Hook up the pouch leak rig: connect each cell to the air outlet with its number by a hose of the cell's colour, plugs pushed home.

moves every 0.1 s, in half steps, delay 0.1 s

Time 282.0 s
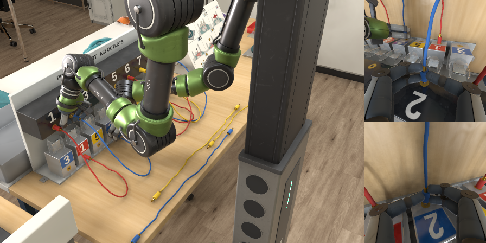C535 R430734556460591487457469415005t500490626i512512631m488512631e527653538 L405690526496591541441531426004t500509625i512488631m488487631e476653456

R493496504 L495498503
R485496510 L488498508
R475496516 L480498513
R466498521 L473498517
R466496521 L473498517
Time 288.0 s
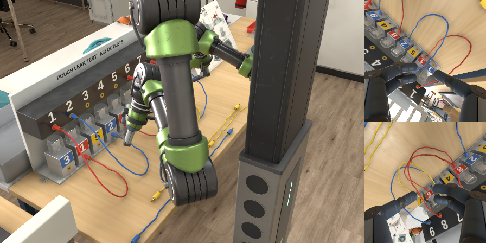C535 R502682576463590524410473466028t500477630i512522630m488522630e581648519 L452681497459579547493548413029t500524630i512478631m488478630e500647406

hold
hold
hold
hold
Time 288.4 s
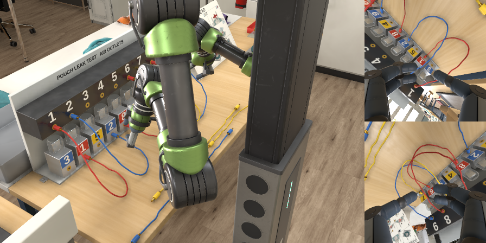C535 R505681577464589526409473468028t500477630i512522630m488522630e582647517 L453681496459578547496550414029t500524630i512478631m488478630e500647404

R500500500
hold
R498500501
hold
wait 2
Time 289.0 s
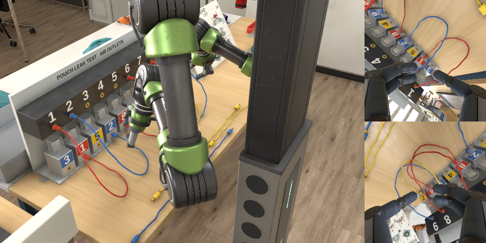C535 R504681577464589526409473468028t500477630i512522630m488522630e582647517 L453681496459578547496550414029t500524630i512478631m488478630e500647404

R500500500
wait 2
B497500500
B488501500
B481501500
R507498496 B483501500
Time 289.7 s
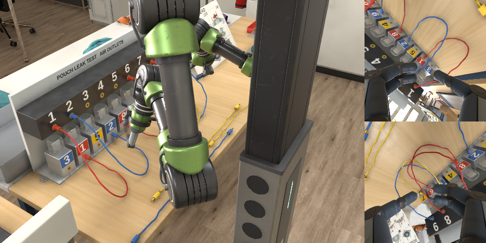C535 R505681577464590526409473468028t500477630i512522630m488522630e583647516 L454681495459578547496550413029t500524630i512478631m488478630e502647403

hold
hold
hold
hold
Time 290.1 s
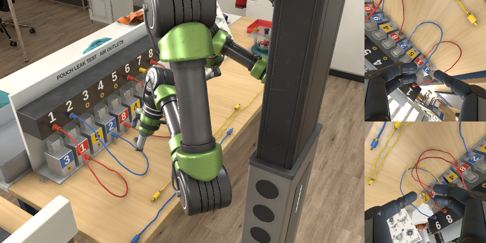C535 R511680572463589526410472467028t500477630i512522630m488522630e587647514 L460680491458578547495550414029t500524630i512478631m488478630e506647400

hold
hold
hold
hold
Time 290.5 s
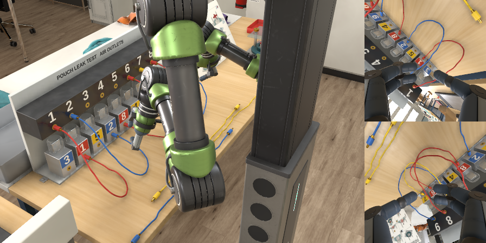C535 R508681575464590526409473468028t500477630i512522630m488522630e586647514 L457681493459578547496550413029t500524630i512478631m488478630e505647401

hold
hold
hold
hold
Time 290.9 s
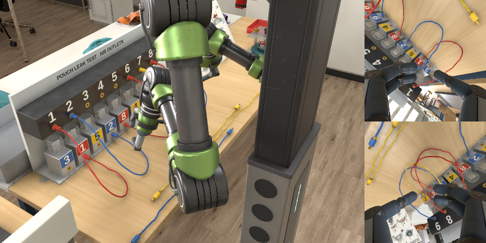C535 R510681574464589526409473468028t500477630i512522630m488522630e587647514 L458680492459578547496550414029t500524630i512478631m488478630e505647401

hold
R515510509499510498500 L507512496502492499500
R529524520498520497500 L512524492503482498500
R544540536497532495500 L515542490506472494500
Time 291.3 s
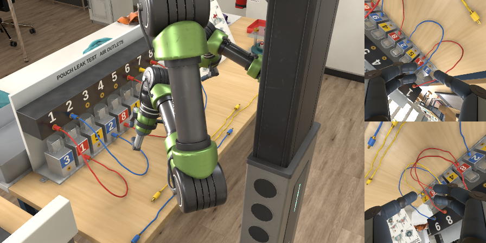C535 R509681574464590526409473468028t500477630i512522630m488522630e586647514 L458681492459578547496550414029t500524630i512478631m488478630e505647401

R555552546497540495500 L519552488506464491500
R563560555497546495500 L521562489506458487500
R568566559497548492500 L525566487504452483500
R566570567497546492500 L526570486502452480500
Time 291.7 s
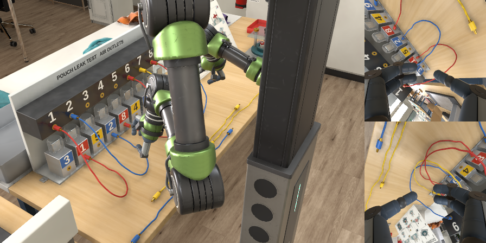C535 R517688581472591531404475486028t500477630i512522630m488522630e583648509 L460688491454578542513553416029t500524630i512478631m488478630e504646399

R563572574497544492500 L526572486499452479500
R569572572496544493500 L526572486496452479500
R580574566496542493500 L527572487493452478500
R587572559496542493500 L527572487491452478500
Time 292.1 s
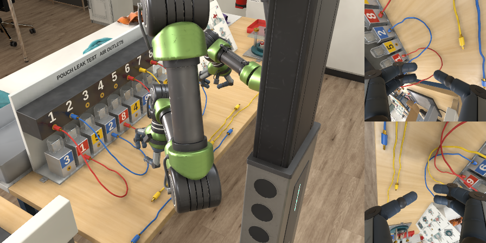C535 R526698590482592534403478508028t500477630i512522630m488522630e573650507 L464698489453582531536551422029t500524630i512478631m488478630e502647401

R589574557497540492500 L527572487491452478500
R588574560497540492500 L528572485488452477500
R585574562498540494500 L529574486486454478500
R583578563498538494500 L527578487482456479500
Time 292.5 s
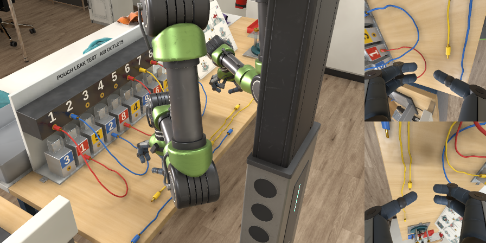C535 R541711601494594535407482532028t500477630i512522630m488522630e564652509 L468711486457589514564541434029t500524630i512478631m488478630e502649407

R577580562498536494500 L526580488480460480500
R560582550498528494500 L520582490477470482500
R543578534498520497500 L515578493477482486500
R523558518 L508558497482492490500
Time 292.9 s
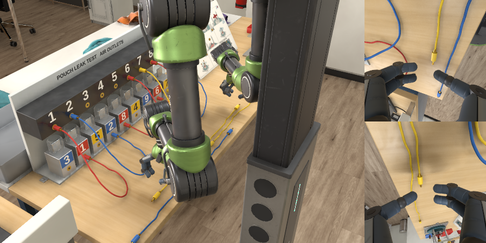C535 R553723611503594534415485550028t500477630i512522630m488522630e557654518 L473723484466594495581527447029t500524630i512478631m488478630e501652414

R511532507
hold
hold
hold
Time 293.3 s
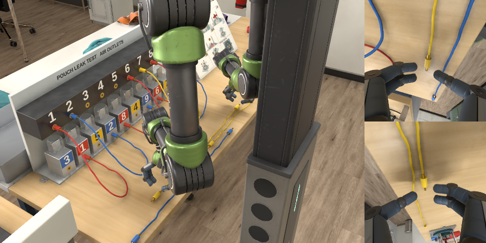C535 R556731613505594533417486554028t500477630i512522630m488522630e555655522 L474731483470595487583519448029t500524630i512478631m488478630e500653420

hold
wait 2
R494504502 L498506501497500499500
R489510505 L497512502494500499500
R485520507 L495522503493500497500
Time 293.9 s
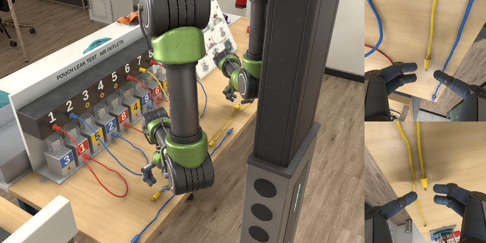C535 R556731613505594533417486554028t500477630i512522630m488522630e555655522 L474731483470595486583519448029t500524630i512478631m488478630e500653420

R485528507502498499500 L495528503493500497500
R490536504 L497534502494500499500
R494536502 L497536499494500499500
R494532502500500500500 L499532498
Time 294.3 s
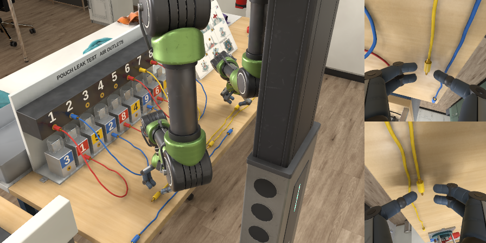C535 R554735614506594533416486553028t500477630i512522630m488522630e555655525 L473735484472594483584516447029t500524630i512478631m488478630e499654424

R492524503 L502526499497500499500
R494516502 L502516499
L502508499
hold
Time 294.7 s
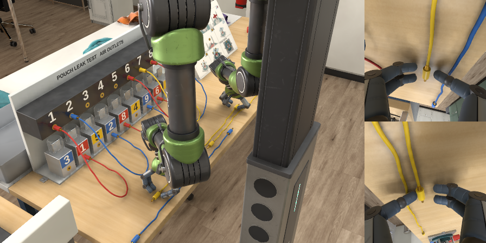C535 R553739615506594533416486553028t500477630i512522630m488522630e555655527 L473739484472594481584514447029t500524630i512478631m488478630e498654427

hold
hold
R499502498t500505500i500495500m500495500 L499502498t500495500i500505500m500505500
R499504498 L499504498
Rt500505500i500495500m500495500 L499506498i500505500
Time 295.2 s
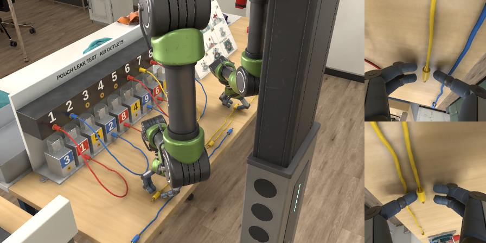C535 R552740615506594533416486553028t500477629i512522630m488522630e555655527 L473740484472594481584514447028t500523629i512478631m488478630e498654427

R500504500t500504500i500495500m500495500 L500506500t500496500i500505500m500505500
Rt500504501i500495500m500495500 Lt500496501i500505500m500505500
Rt500504501i500495500m500495500 Lt500496501i500505500
Rt500504501i500495500m500495500 Lt500497501i500505500m500505500
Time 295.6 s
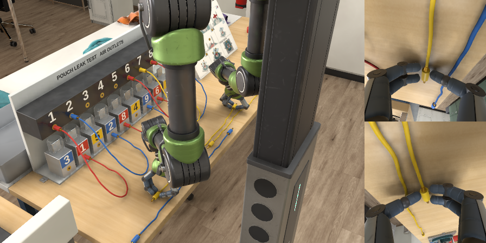C535 R552740615506594533416486553013t500485629i512515630m488515630e554655527 L473740484472594481584514447014t500516628i512485631m488485630e498654427

Rt500499501i500499500m500499500 Lt500496501i500505500m500505500
Rt500509494i500493496m500492496 Lt500501501i500505500m500499500
Rt500518485i500485490m500485490 L499504498t500496498i500503498m500504498
Rt500524478i500480486m500479485 Lt500486490i500511493m500512493
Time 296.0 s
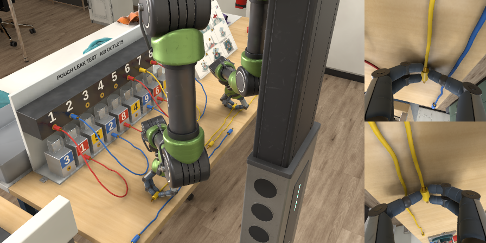C535 R552740615506594533416486553009t500487629i512513631m488513631e554655527 L473740484472594481584514447008t500513629i512489631m488487631e498654427

Rt500521482m500480486 Lt500478481i500518488m500519488
R501500497t500517488i500481489m500481488 Lt500477479i500520486m500521486
Rt500514492i500484491m500483490 Lt500479483
Ri500485491m500484490 Lt500480485
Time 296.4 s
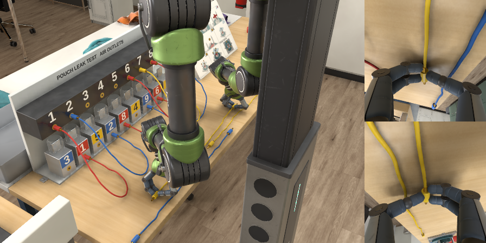C535 R552740615506594533416486553006t500490625i512513630m488513630e554655528 L473740484472594481584514447004t500510625i512489630m488487631e498655427

Ri500484490m500483489
R501496497t500518488i500481488m500481487 L502498499
R501474497t500520485i500479486m500479485 L501476497503500501500
R501446497500498500500t500519486i500480487m500480485 L501448497508500502500
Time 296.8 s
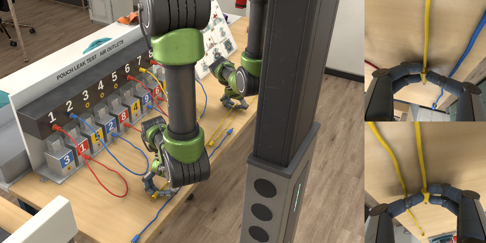C535 R552740615506594533416486553006t500490626i512512630m488513631e554655527 L473740484472594481584514447004t500509625i512489630m488487631e498654427

R499412498501492502500t500516490i500483490m500482488 L502412496519504507500t500483487i500518488m500519487
R498390494499486503500t500513492i500485491m500484489 L504388495528510511500t500485491i500516491m500517490
R495376489499478503500t500513493 L504376495535518514500
R491372482499472506500t500514491i500484489m500483488 L504374495537526514500t500483488i500518488m500519487
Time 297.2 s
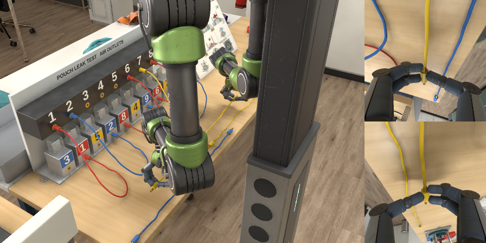C535 R552727615503594533414486549005t500490626i512512630m488512631e555655524 L473728484469595491582522447004t500509625i512489631m488487631e500653419

R482380476499466506500t500517489i500482488m500482487 L503382501533534515500t500481485i500520486m500521486
R475392468499464506500t500519486i500481486m500480485 L499392506530538517500t500480484i500521485m500522485
R468406464499462506500t500520485i500480485m500479484 L498406511522542517500
R462418463499462506500 L495418515519544519500
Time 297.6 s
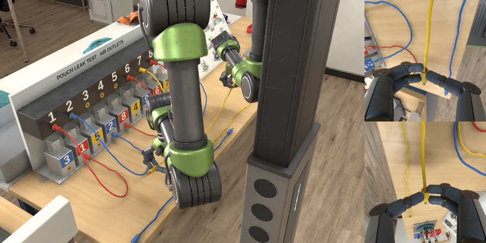C535 R549709611495594533407483534005t500490626i512512630m488512630e557654516 L473709485462591514569538439004t500509625i512489631m488487631e503649405

R459428462499462506500t500520486 L494426516515546519500t500481485i500520486m500521486
R456432461500462507500t500518487i500481486m500479485 L493432519512546519500t500483488i500517488m500519488
R459436462500464507500t500515491i500483488m500482487 L492436517508546521500t500486491i500515490m500516490
R461436461497464507500t500513494i500485490m500484489 L492438517507546522500
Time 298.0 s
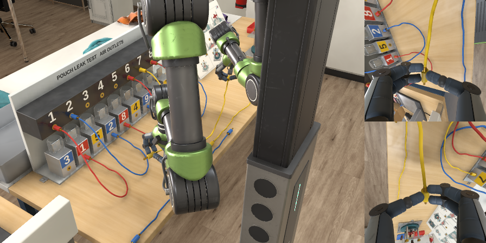C535 R543699606487594530403481517005t500490626i512512630m488512631e560653511 L472699487459586529551549429004t500509625i512489631m488487631e502646399

R460440464497466507500t500513493 L492442517503546524500
R459444465499466506500 L492446517502546525500
R455454467499468506500 L488454522497544525500
R449462468499468506500 L481462526496544527500
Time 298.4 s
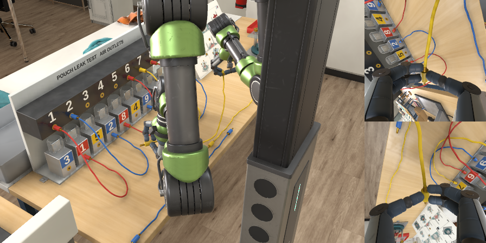C535 R536688599478594526403478496005t500490627i512512631m488512631e564651507 L470689491458580543523556420004t500509625i512489631m488487631e499645396

R440472469499468506500 L474474533491542527500
R433480469499468506500 L467482538487542527500
R425488467497466507500 L463488542483540525500
R419490466497466507500 L459490547479540523500
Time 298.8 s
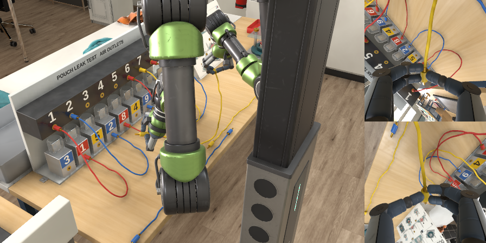C535 R528684595472594522405476482005t500490627i512512631m488512631e567651507 L467685495458576549499554416004t500509625i512489631m488487631e498646398

R412490466498464508500 L457490551476538522500
R408490464498462508500 L452490554472538520500
R400488462498458508500 L447490558469538518500
R393488459498454508500t500515491i500483487m500482486 L444488561466536514500
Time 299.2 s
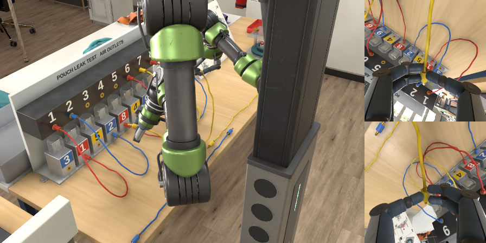C535 R514683589465593515411472465005t500490627i512512631m488512631e570652512 L460683503459577549475542413004t500509625i512489631m488487631e498650407

R387488456498452508500t500514493m500483487 L440488566466536510500t500483488i500517488m500518488
R382488452498450508500t500516490i500482486m500481485 L439488567465534505500t500485489i500516489m500517489
R379486451496450509500t500518488i500480484m500479484 L436488571468534502500t500485490
R378486450496450509500t500519487i500479484m500478483 L435486570467532497500t500486491i500515490m500516490
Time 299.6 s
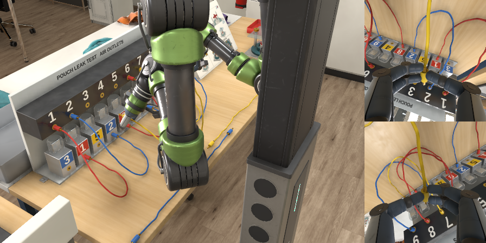C535 R494681582459591503425468442005t500490627i512512631m488512630e569653519 L450682514464584541454522414004t500509625i512489631m488487631e498654424

R376486451496450509500 L434486571470530493500
R376488451496450509500i500479483 L435494570469528489500
R377494460498458508500 L440524562471518485500
R382504471498466508500 L446560553475510483500
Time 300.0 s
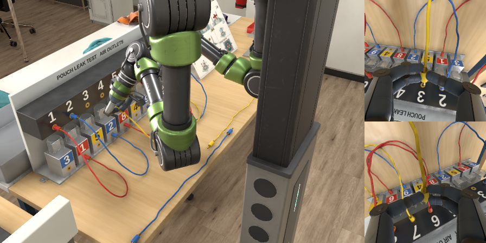C535 R477679575456590492442465426005t500490627i512511631m488512630e561655527 L441680524472590533442511419004t500509625i512489631m488487631e493655443

R392514483 L458596538483502487500
R405520492 L467620526t500483488i500517488m500518488
R418526498 L473636517498500497500t500481486i500519487m500520487
R428528498 L475642513503500498500t500480484i500521485m500522485
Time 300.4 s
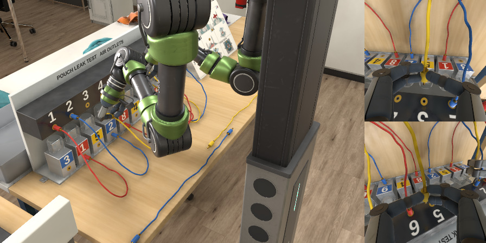C535 R460681572455588485454463419005t500490627i512511631m488512630e551655533 L433693531481596522440506421004t500509625i512489631m488487631e488654454

R437532497t500516491i500481485m500480485 L477644512507500496500
R446532497t500513494i500483487m500483487 L480642513510500494500
R453530497t500512494i500484487 L481632512510500494500
R461526499 L485618510
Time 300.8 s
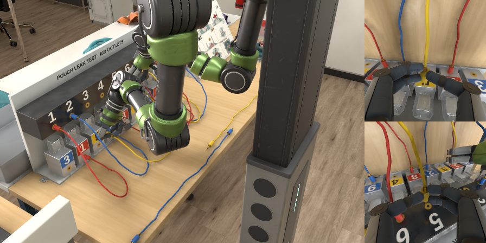C535 R449686571455588484455463419005t500489627i512511631m488512630e543655536 L429715534483595524440509421004t500509625i512489631m488487631e486653456

R471518499 L485594507506500498500
R481512500 L490570504
R488504500 L494542502
hold
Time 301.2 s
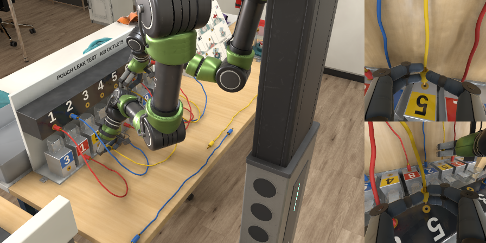C535 R443689572455588484455462419005t500489627i512511631m488512630e539654537 L426733536485595528440513421004t500509625i512489631m488487631e484652460

L502508499t500482487i500518487m500520487
Lt500485490i500516490m500517489
Lt500486491i500515490m500516490
hold
hold
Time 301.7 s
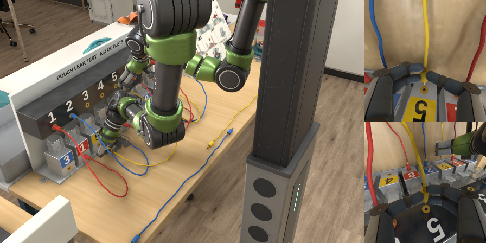C535 R442690572455588485455462419005t500489627i512511631m488512630e539654537 L426735536485595528440514421004t500509625i512489631m488487631e483652461

hold
R503498498
R505498497
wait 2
Rt500512495
hold
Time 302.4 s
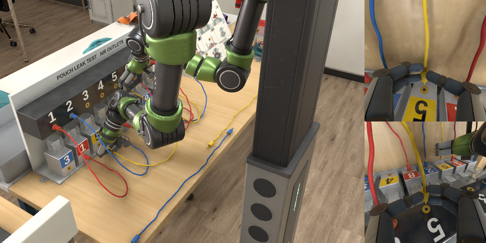C535 R443690572455588485455462419005t500489627i512511631m488512630e539654537 L426734536485595528440514421004t500509625i512489631m488487631e483652461

hold
R496498500499502498500 L495498503499498498500
R490498504500504496500 L487496506
R484498508498506494500 L480496510501498497500
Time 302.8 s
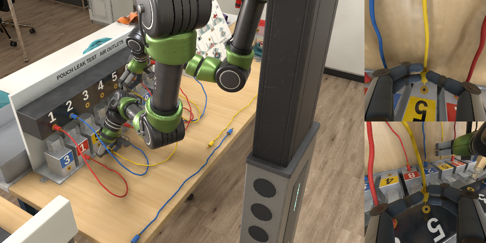C535 R443690572455588485455462419006t500489628i512511631m488511630e539654537 L426735536485595528440514421004t500509625i512489631m488487631e483652461

R480498513497506492500 L475496513501498497500
R478498514 L476496515
R478498514 L478496514
R481498512 L480496513
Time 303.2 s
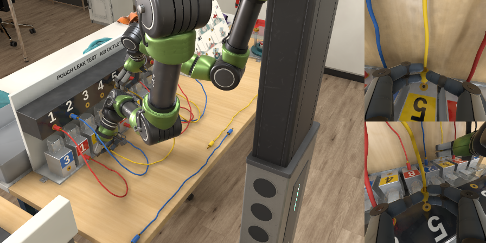C535 R440690574457589485451463421006t500489628i512511631m488511630e534653539 L423734538486595528441514421004t500509625i512489631m488487631e480651464

R483498511 L483498511
L488498508
Rt500514493i500483485 Lt500485490i500516490m500517489
Rt500516490i500481483m500483487 Lt500482487i500518488m500519487
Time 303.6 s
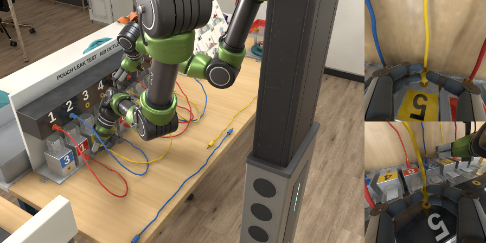C535 R438689575458590484451463421006t500489628i512511631m488511629e531652540 L420734540486595528441514420004t500509625i512489631m488487631e478649467

Rt500519487i500479482m500482487 Lt500480485i500520486m500521486
Rt500520486i500479481m500481487 Lt500480484i500521485m500522485
hold
hold
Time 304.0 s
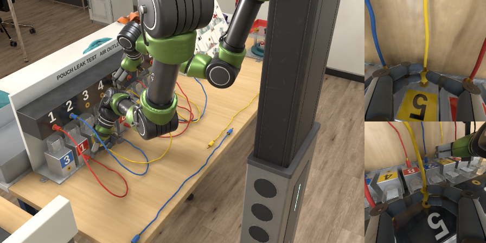C535 R438689575458590485451463421005t500489628i512511630m488511628e531652540 L420734540486595528441514420004t500509625i512489631m488487631e478649468

R484500508 L486498509
R477498512t500518489i500474479m500493498 L478496514
R470498517 L470496519
R463498521t500521481i500477486m500494499 L466496521
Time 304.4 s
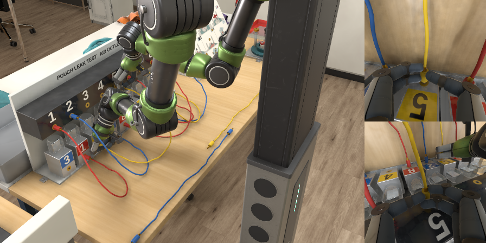C535 R437690575459590484450463421000t500491627i512513630m488498621e530652541 L420734540486595528441514420004t500509625i512489631m488487631e477649469

R459500521 L461498525
R464504518t500522480i500475485m500494497 L458496527
R475502513t500521482i500473482m500494497
hold
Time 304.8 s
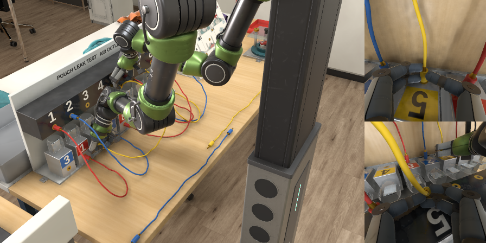C535 R434689577458590484451463421000t500493626i512515632m488497622e526651542 L418734541487595527441514420004t500509625i512489631m488486631e475647472

R487502506 L475496516
R494502502t500520483i500472480 L481496512
R499502498 L488496508
R504502495 L495496503
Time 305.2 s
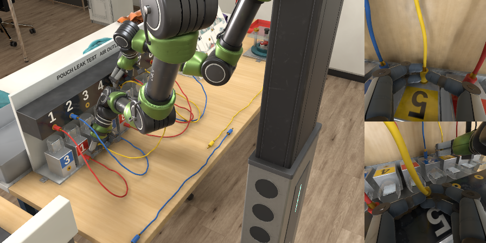C535 R434689577458589485451463421000t500493626i512515633m488497622e526651542 L418734541486595527441514421004t500509625i512489631m488487631e475647472

L495496503
R502500496
hold
Rt500520484i500471479m500494498
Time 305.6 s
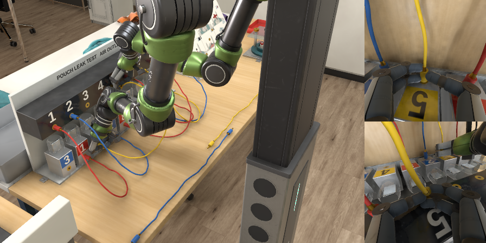C535 R434690577458589485451463421000t500493626i512515633m488497622e527651542 L418734541486595527441514420004t500509625i512489631m488487631e476648470

Rt500518488i500473481m500496500
Rt500515491i500476483m500498501
Rt500511493i500478485m500500501
Rt500508495i500481487m500503502
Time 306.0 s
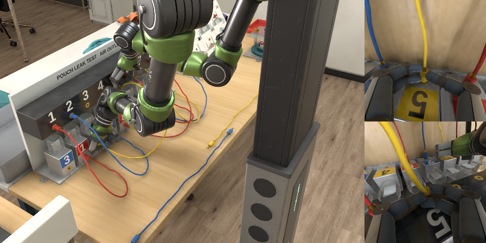C535 R434690577458589485451463421000t500493627i512515633m488498623e528651542 L418734541486595527441514420004t500509625i512489631m488487631e476648470

R498498501t500508496i500481488 L494492506
R495498503 L492488510
R493498504 L487486513
R492498505t500509494i500480486m500501501 L479488518
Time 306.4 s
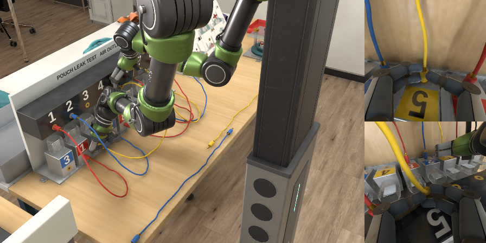C535 R434690577458589485451463421000t500492628i512515633m488499624e527651542 L418734541486595527441514420004t500509625i512489631m488487631e476648470

R492498505t500512492i500478485m500499501 L473488522
Rt500514490i500476483m500497500 L468488525
R492500505t500516487i500475480m500496498
Rt500519485i500473479m500494497
